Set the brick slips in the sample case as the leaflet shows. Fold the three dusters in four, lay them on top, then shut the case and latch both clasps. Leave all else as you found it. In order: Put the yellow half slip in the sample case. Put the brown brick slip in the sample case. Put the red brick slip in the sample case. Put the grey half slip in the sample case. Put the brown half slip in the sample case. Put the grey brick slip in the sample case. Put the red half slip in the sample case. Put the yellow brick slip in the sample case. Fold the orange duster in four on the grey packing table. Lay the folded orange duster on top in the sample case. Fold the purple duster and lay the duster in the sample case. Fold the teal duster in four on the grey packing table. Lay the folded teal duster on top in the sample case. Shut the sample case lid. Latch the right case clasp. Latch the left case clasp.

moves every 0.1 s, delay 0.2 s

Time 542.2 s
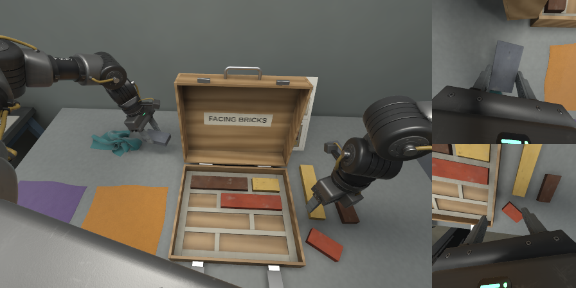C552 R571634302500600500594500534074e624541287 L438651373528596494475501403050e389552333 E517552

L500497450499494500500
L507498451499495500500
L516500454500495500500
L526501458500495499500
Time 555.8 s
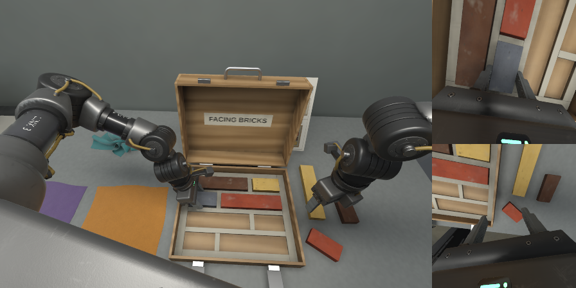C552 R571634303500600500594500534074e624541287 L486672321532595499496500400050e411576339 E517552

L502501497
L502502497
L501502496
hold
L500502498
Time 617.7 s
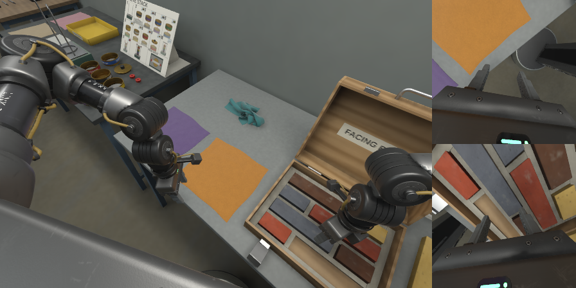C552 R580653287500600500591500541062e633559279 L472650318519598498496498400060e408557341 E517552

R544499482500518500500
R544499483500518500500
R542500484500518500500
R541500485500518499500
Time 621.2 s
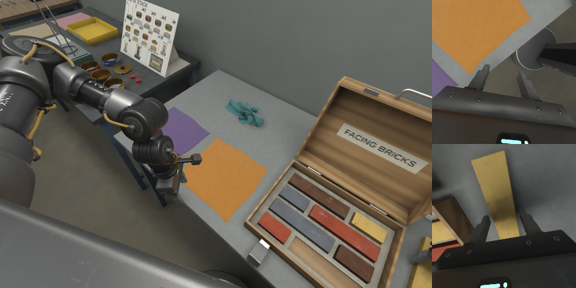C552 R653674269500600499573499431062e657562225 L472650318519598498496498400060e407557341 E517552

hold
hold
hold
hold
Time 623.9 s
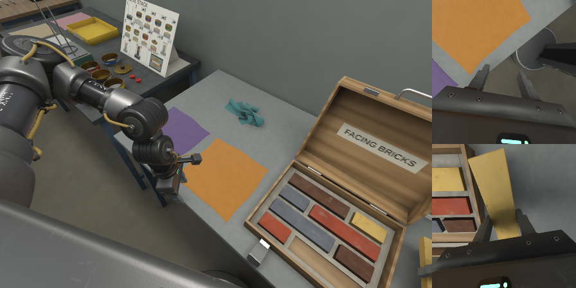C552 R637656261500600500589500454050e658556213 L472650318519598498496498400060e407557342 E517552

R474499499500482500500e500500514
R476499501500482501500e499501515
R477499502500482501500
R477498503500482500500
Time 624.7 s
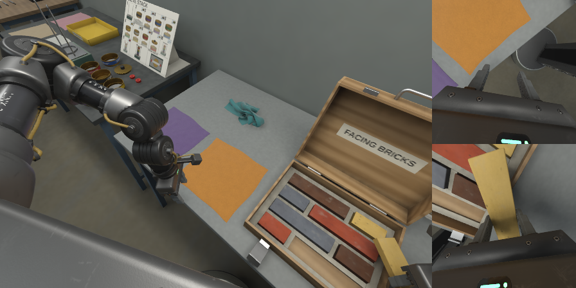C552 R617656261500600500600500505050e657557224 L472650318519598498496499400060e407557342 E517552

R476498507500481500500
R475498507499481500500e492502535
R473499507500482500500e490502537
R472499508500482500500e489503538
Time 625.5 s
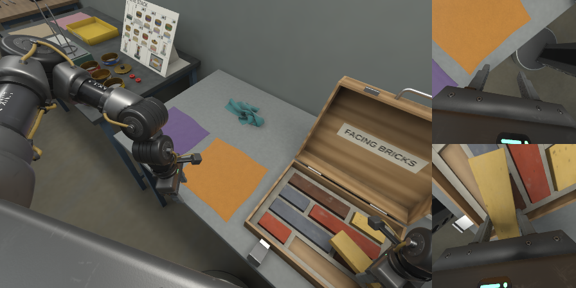C552 R596656266501600500584500555050e650560251 L472650318519598498496499400060e407557342 E517552

R466510508500485500500e471517541
R472516507500489500500e475519531
R482521504500493500500e483521517
R492523501e492520504
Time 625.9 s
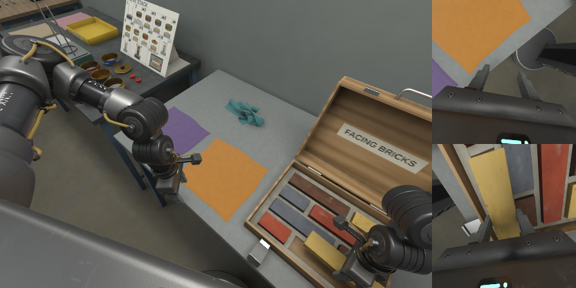C552 R582659269501600500569500572050e640565269 L472650318519598498496498400060e408557341 E517552

R498519500e498516497
R500514500e500511496
R500506500e500505497
Re500501499
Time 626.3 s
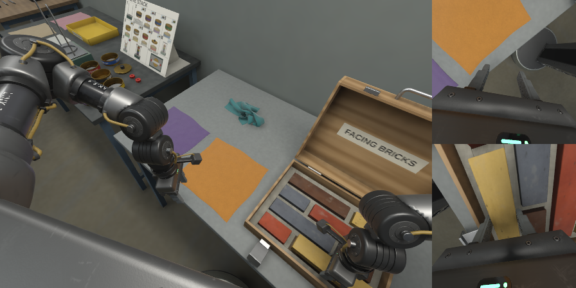C552 R579668270500600499566500575050e634574273 L472650318519598498496499400060e407557342 E517552

hold
hold
hold
R500499500
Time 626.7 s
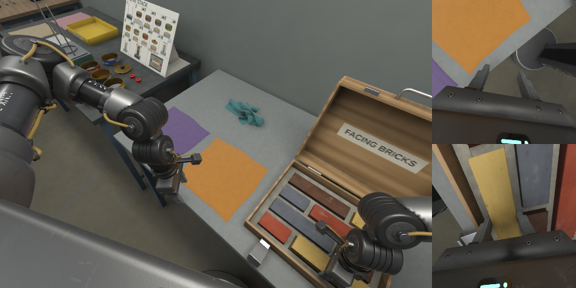C552 R579669270500600500566500575050e635575273 L472650318519598498496498400060e408557341 E517552

hold
hold
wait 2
R499501500
R498502501500501500500
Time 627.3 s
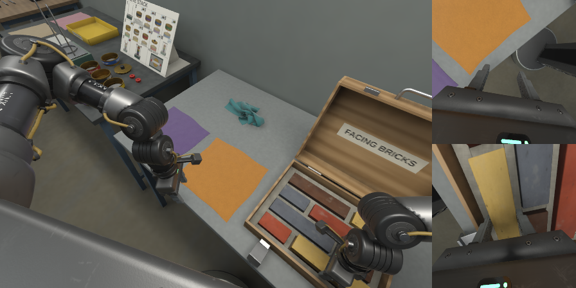C552 R579670270500600500566500575050e635575273 L472650318519598498496498400060e407557341 E517552

hold
R499500500
hold
hold
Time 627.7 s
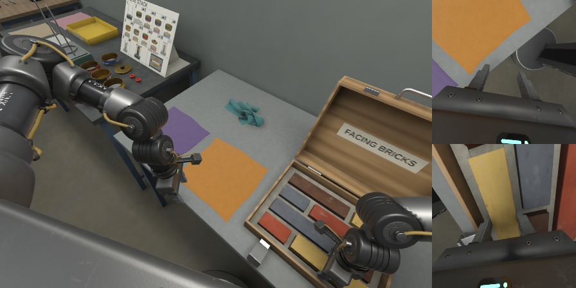C552 R578670270500600500566500575050e634576273 L472650318519598498496498400060e407557341 E517552

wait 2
R500500500
R500501500
R500501500
R500501500
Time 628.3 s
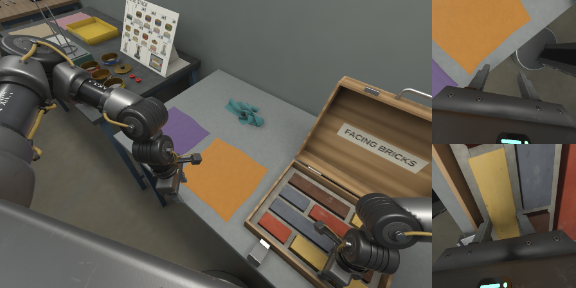C552 R578671270500600500566500575050e634576273 L472650318519598498496498400060e407557341 E517552

R500501500
R500501500
R500501500
R500501500
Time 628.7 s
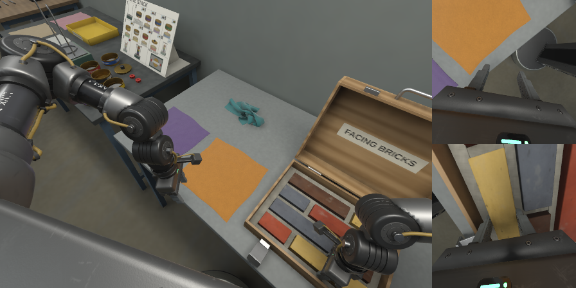C552 R578672270500600500566500575050e634577272 L472650318519598498496498400060e407557341 E517552

R500501500
R500501500
R499502499
R500503499
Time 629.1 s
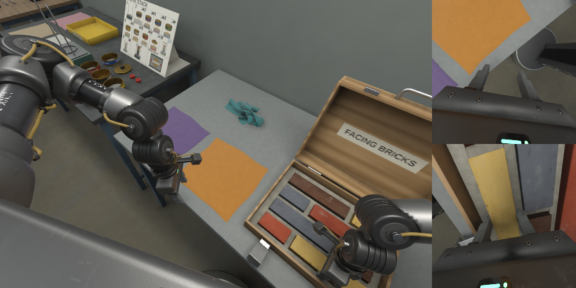C552 R578673270500600500566500575050e634578272 L472650318519598498496499400060e407557342 E517552

R500499500
hold
hold
hold
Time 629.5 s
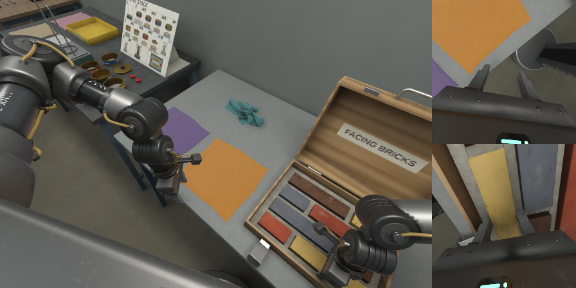C552 R578673270500600500566500575050e634578272 L472650318519598498496498400060e407557342 E517552

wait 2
R500500500500500500510
R499500499500500500506
hold
R500500500
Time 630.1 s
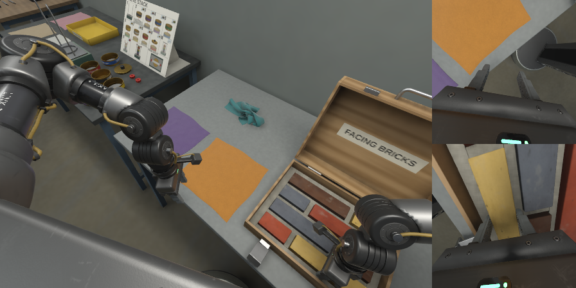C552 R578673270500600500566500575050e634578272 L472650318519598498496499400060e407557342 E517552

hold
hold
hold
R500493499
R500485500
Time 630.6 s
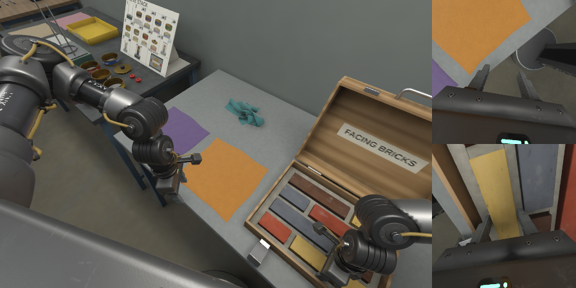C552 R578673270500600500566500575055e634578272 L472650318519598498496499400060e407557342 E517552

R500475500
R499468501
R497460509500501500500
R495457517500503500497e493456519
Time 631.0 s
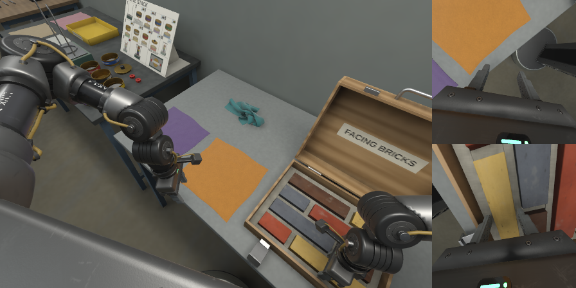C552 R578667270500600500566500575056e634574273 L472650318519598498496498400060e407557342 E517552

R494461523500504500500e491455518
R493469525500504500500e491463514
R493477524500503500500e492473511
R495483521500503500497
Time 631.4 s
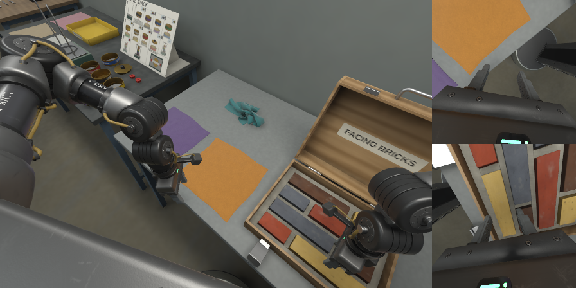C552 R577651276500600500569500572053e632558280 L472650318519598498496499400060e407557342 E517552

R496488517500503500500
R497491513
hold
R499499502
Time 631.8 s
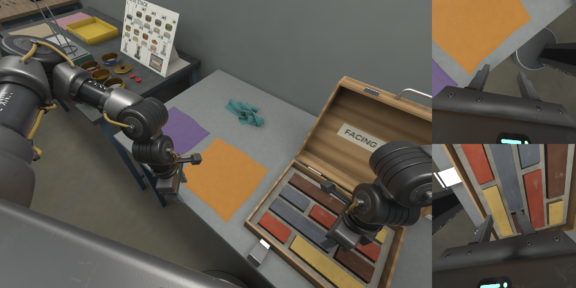C552 R574643285500600500572500569050e629549283 L472650318519598498496499400060e407557342 E517552

hold
R500500500
hold
hold
R500497500 L500498500
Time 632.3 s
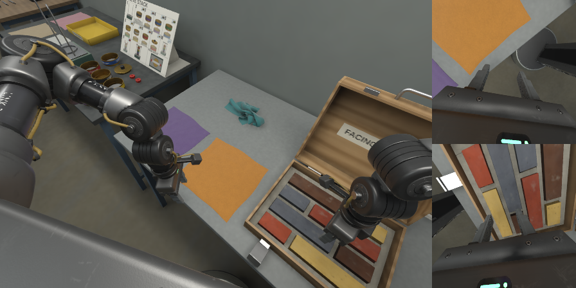C552 R574642287500600500573500569050e628548284 L472650318519598498496499400060e407557342 E517552

R500491500e501491499 L500491500e500491500
R500483500e501482499 L500483500e500482500
R500476500e501475499 L500475499e499476500
R500474499e501474499 L500473499e499475500
R499474499e500474500 L500474500e499475500
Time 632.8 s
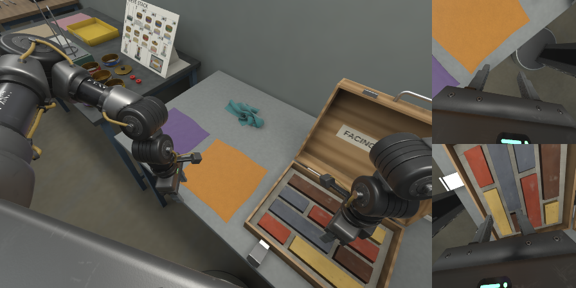C552 R574641287500600500573500569050e629547283 L472649318519598498496499400060e407556341 E517552

R499475500e500476500 L500476500e500476500
R500478500e500478500 L500479500e500478500
R500483500e501482500 L500483500e500481499
Re500489501
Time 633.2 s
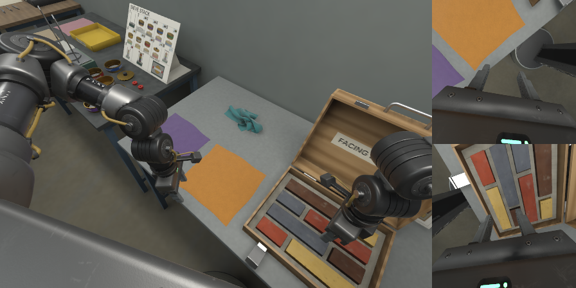C552 R574640287500600501573499569050e629546284 L472648319519598498496499400060e407556342 E517552

L500498499
hold
R500499500
hold
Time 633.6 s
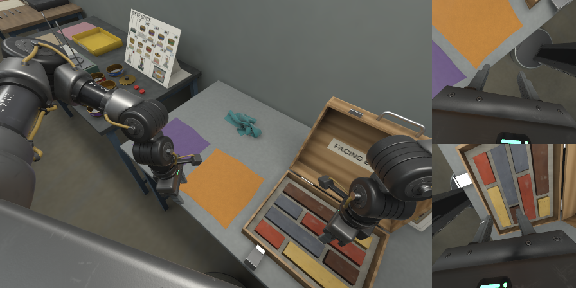C552 R574643287500600500573500569050e628548284 L472651318519598498496498400060e408558342 E517552

hold
B500500502
B500500507
B500500515
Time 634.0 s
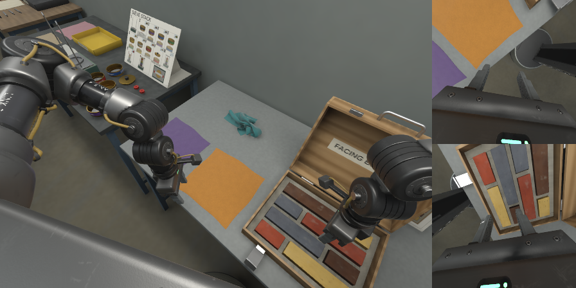C552 R574642287500600500573500569050e628548284 L472651318519598498496498400060e408558341 E517552

B500500524
B500500533
L498500500 B500500541
R499500501 B500500548
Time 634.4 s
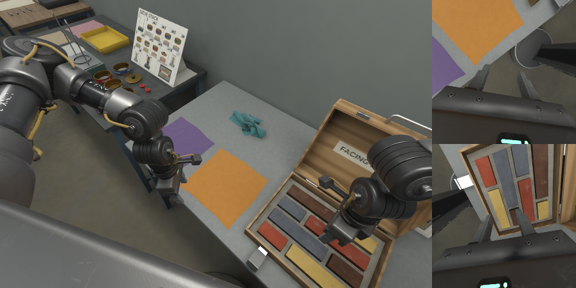C552 R574642287500600501573500569050e628548284 L472651318519598498496499400060e407558342 E517552

R499500501 B500500555
B500500561
B500500566
B500500572
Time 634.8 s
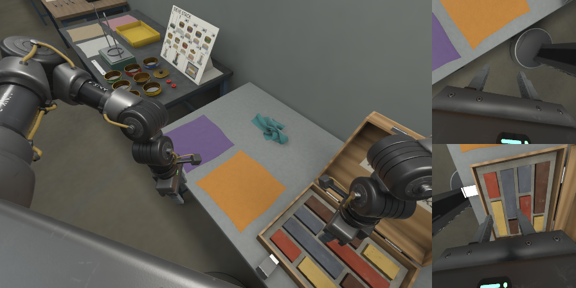C552 R574643287500600500573500569050e628548284 L472651318519598498496499400060e407558341 E517552

R499499500 B500500575
B500500578
L499500499 B500500581
B500500584
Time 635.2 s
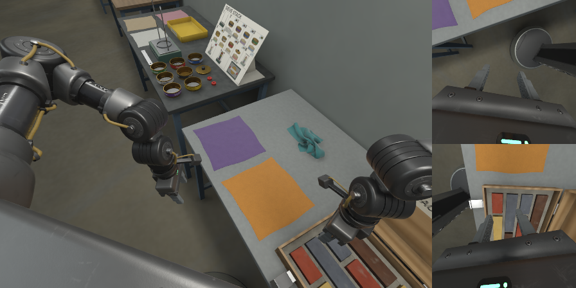C552 R574642287500600500573500569050e628548284 L472651318519598498496498400060e407558341 E517552

B500500584
B500500583
B500500581
B500500580
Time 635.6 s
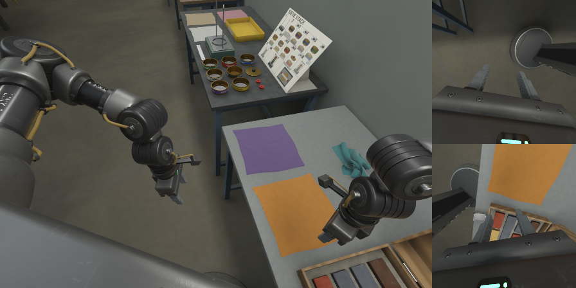C552 R574642287500600500573500569050e626548288 L472651318519598498496498400060e403558338 E517552

R500500499 B500500577
B500500573
B500500568
B500500562
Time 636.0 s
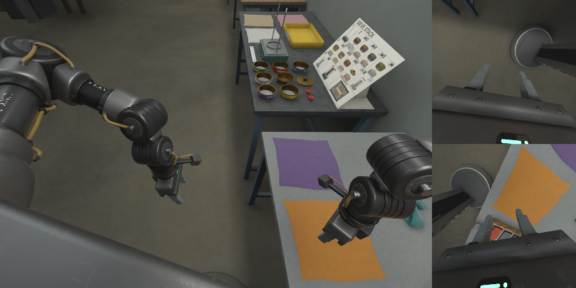C552 R574642287500600500573500569050e628548284 L472651318519598498496498400060e407558341 E517552

B500500557
L501499500 B500500549
R501500499 B500500542
B500500534
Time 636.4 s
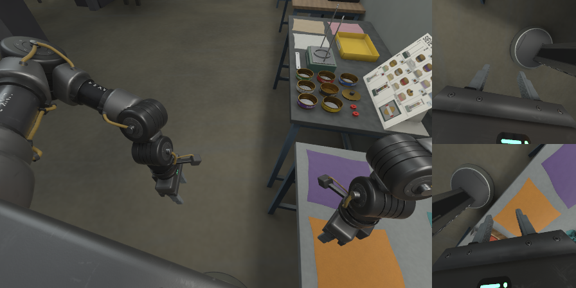C552 R574642287500600500573500569050e628548284 L472651318519598498496498400060e407558341 E517552

B500500526
R501500499 L501500500 B500500518
L502500500 B500500509
B503500502
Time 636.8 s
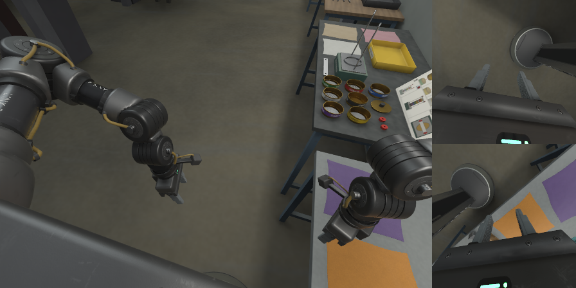C552 R574642287500600500573499569050e628548285 L472651318519598498496498400060e406558341 E517552

B509500500
B517500499
B526500499
B534500500
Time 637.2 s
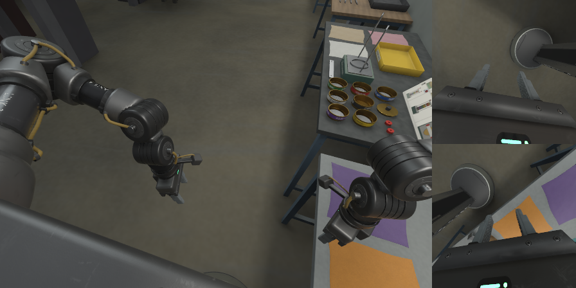C552 R574642287500600501573499569050e628548285 L473650319519598498496499400060e408558343 E517552

R501501503 B542500500
B549500500
B555500500
B560500500
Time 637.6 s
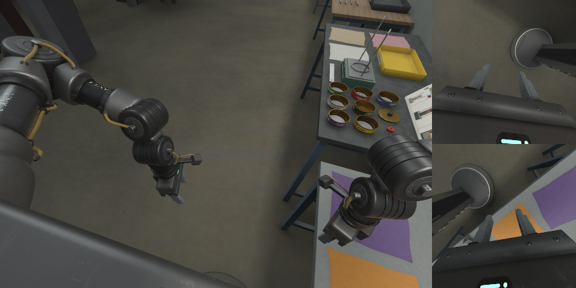C552 R574642287500600501573499569050e629548284 L473651319519598498496499400060e408558342 E517552

B564500499
B568500499
B570500500
B569500500
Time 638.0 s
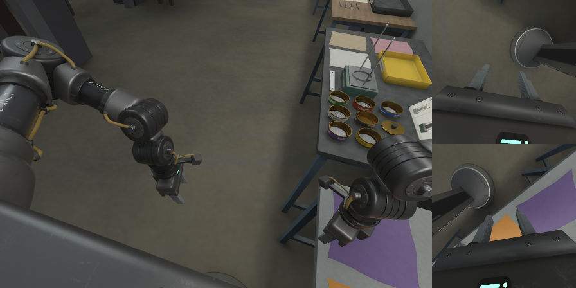C552 R574642287500600501573499569050e629548288 L472651319519598498496499400060e409558345 E517552

B570500500
B568500500
B565500500
B562500500
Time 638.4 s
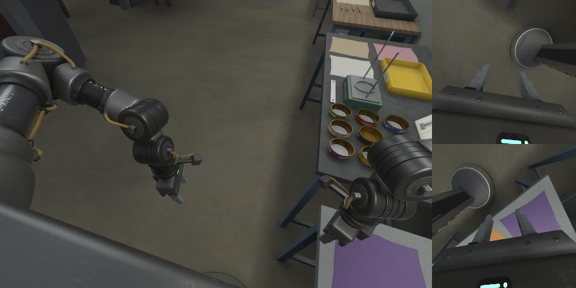C552 R574642287500600500573500569050e628548284 L472651318519598498496498400060e407558341 E517552

B558500500
B552500499
B545500499
B538500500
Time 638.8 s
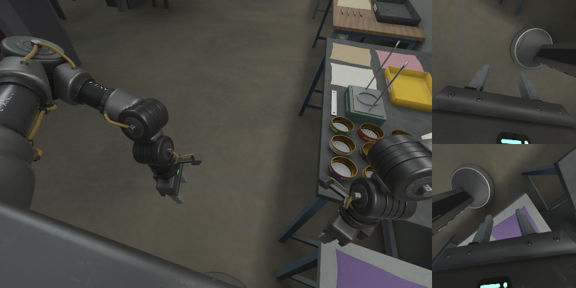C552 R574642287500600500573500569050e628548284 L472651318519598498496498400060e407558341 E517552

B529500500
B522500500
B513500500
L499499498
